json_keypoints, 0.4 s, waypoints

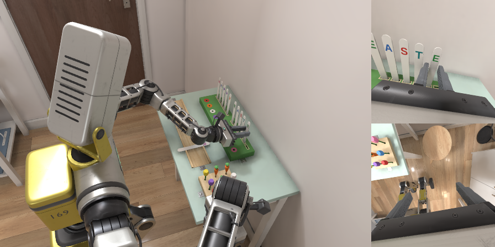R 298 -286 261, 0 0 -100, 0 -100 0, 110. L 635 118 105, 98 -8 -19, -8 -100 1, 23. Base. Camera 114 -502 947, 26 64 -72, 93 -37 1
{"right": {"points": [298.0, -286.3, 381.4, 298.1, -221.3, 261.4, 297.9, -351.3, 261.3]}, "left": {"points": [517.5, 126.6, 127.6, 633.3, 96.1, 104.7, 636.5, 139.0, 104.4]}, "base": [0.0, 0.0, 0.000]}

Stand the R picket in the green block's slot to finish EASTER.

{"left": {"points": [500.8, 128.3, 135.7, 614.9, 98.0, 105.4, 618.1, 140.9, 105.2]}, "base": [-0.1, 0.0, 0.000]}
